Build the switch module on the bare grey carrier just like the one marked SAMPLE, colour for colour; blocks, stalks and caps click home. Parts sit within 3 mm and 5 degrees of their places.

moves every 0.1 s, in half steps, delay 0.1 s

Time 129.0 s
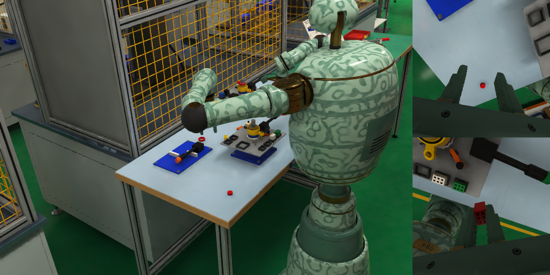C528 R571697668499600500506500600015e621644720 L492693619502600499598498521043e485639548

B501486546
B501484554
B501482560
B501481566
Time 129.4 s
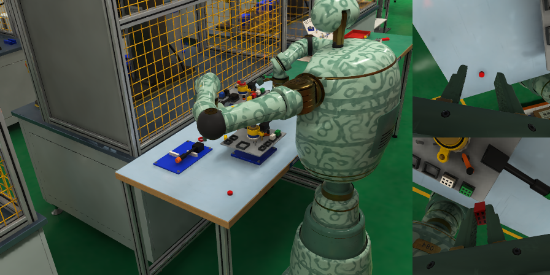C528 R568697666499600500493500600015e610644724 L495693607502600499594498533043e497639535

B501479573
B501478576
B501477579
B501477581
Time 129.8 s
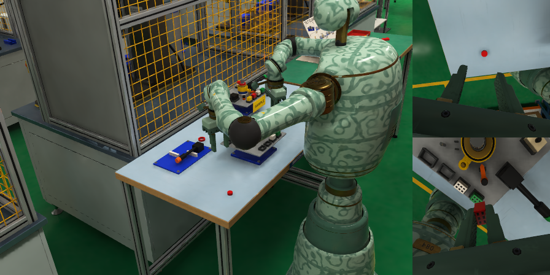C528 R561697660499600500470500595015e590644727 L504693586502600500584498555043e520639518

B502476582
B502476581
B501477579
B501478576
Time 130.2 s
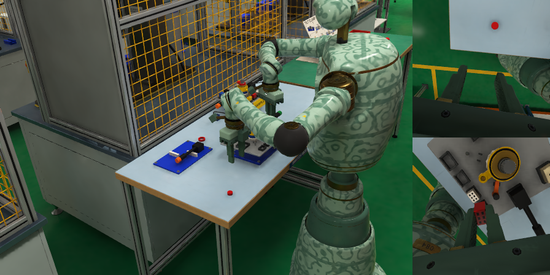C528 R555697652499600500447500585015e567644725 L518693567502600500568498573043e550639505

B501479571
B501481566
B501483560
B501484554
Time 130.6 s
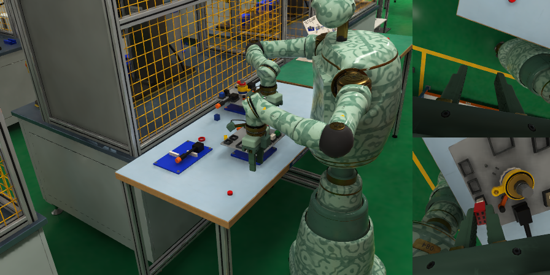C528 R552697645499600500431500572015e548644718 L534693554502600501551498586043e579639500

B500486546
B500490537
B500492528
B500495518
